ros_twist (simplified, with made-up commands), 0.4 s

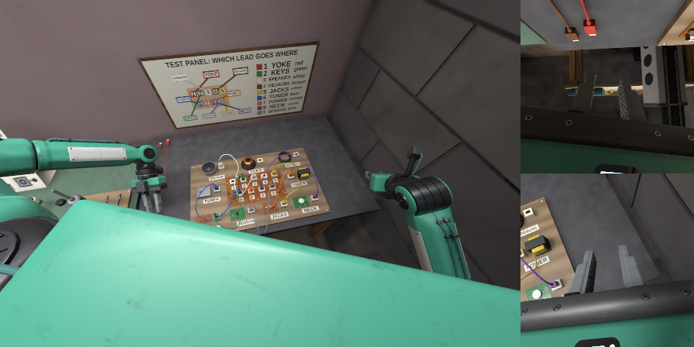R 499 -302 239, 70 0 -71, 10 -99 10, 30. L 273 457 107, -74 -28 -61, 23 -96 17, 30. Base. Camera 121 15 738, 52 11 -85, 20 -98 0

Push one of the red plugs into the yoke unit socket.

right_twist: {linear: {x: 0.000, y: 0.001, z: 0.000}, angular: {x: 0.00, y: 0.00, z: 0.00}}
right_gripper: {position: 0.030}
left_twist: {linear: {x: -0.026, y: 0.055, z: -0.080}, angular: {x: 0.33, y: 0.14, z: 0.35}}
left_gripper: {position: 0.030}
cmd_vel: {linear: {x: 0.000, y: 0.000}, angular: {z: 0.000}}
